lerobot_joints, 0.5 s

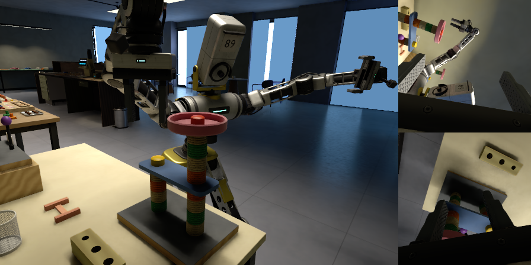R joints 148 49 -133 52 -65 115 36, 426 -477 425, 0 -1 -100, -66 -75 0, 52. L joints -55 129 51 38 26 108 -161, 480 343 499, -1 -100 2, 14 2 99, 110. Torso joints 280. Base. Camera 873 -683 533, -77 58 -28, 60 80 2
{"right_j1.pos": 148.2, "right_j2.pos": 48.6, "right_j3.pos": -133.1, "right_j4.pos": 52.2, "right_j5.pos": -65.5, "right_j6.pos": 115.1, "right_j7.pos": 36.5, "right_grip.pos": 48, "left_j1.pos": -55.0, "left_j2.pos": 128.7, "left_j3.pos": 51.0, "left_j4.pos": 38.4, "left_j5.pos": 25.7, "left_j6.pos": 108.3, "left_j7.pos": -161.0, "left_grip.pos": 100, "t1.pos": 279.9, "forward.pos": 0.0, "left.pos": 0.0, "turn_left.pos": 0.0}

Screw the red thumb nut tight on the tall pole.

{"done": true}
